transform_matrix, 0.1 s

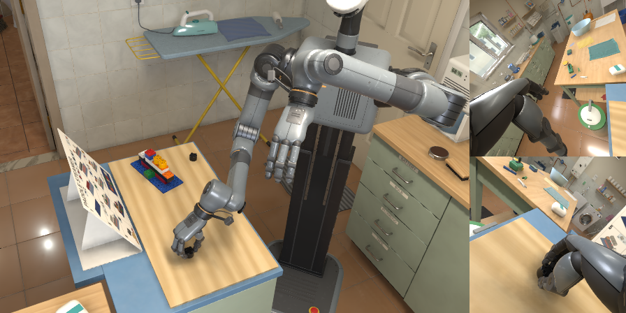R 543 -308 41, 1 0 -100, 79 -62 0, 23, tips 16 25 123, 25 64 125, 6 65 124, -13 41 59. L 593 -44 538, 0 0 -100, -100 0 0, 96, tips 17 13 122, 29 -106 123, 6 -107 125, -18 -107 121. Camera 1415 114 1191, -75 -25 -62, -35 93 5
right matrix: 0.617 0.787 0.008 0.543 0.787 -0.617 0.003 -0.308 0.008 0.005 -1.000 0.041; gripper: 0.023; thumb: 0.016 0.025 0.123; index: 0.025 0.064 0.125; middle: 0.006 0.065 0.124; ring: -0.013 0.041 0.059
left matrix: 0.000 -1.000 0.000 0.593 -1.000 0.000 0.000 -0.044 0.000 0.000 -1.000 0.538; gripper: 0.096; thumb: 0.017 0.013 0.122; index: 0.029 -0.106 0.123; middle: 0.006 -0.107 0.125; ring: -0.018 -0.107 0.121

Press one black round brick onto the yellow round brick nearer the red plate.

right matrix: 0.610 0.793 0.008 0.531 0.793 -0.610 0.003 -0.318 0.007 0.004 -1.000 0.068; gripper: 0.009; thumb: 0.019 0.048 0.116; index: 0.024 0.051 0.121; middle: 0.006 0.053 0.120; ring: -0.013 0.041 0.057
left matrix: -0.001 -1.000 0.000 0.592 -1.000 0.001 0.000 -0.044 0.000 0.000 -1.000 0.538
